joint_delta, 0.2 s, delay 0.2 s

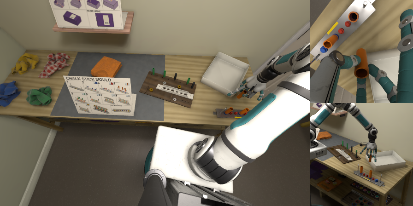R joints 31 34 101 1 45 -34, 525 -278 194, 0 1 -100, 100 3 0, 18, tips 0 -16 145, 96 -31 142, 11 14 146, -11 15 146, -89 -29 145. Torso joints 770. Base. Head 12 64. Camera 3 198 895, 43 9 -90, 21 -98 0

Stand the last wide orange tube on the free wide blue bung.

R593567433489500397485t500527481i500500500m482479482r517477481l500500500 E500500
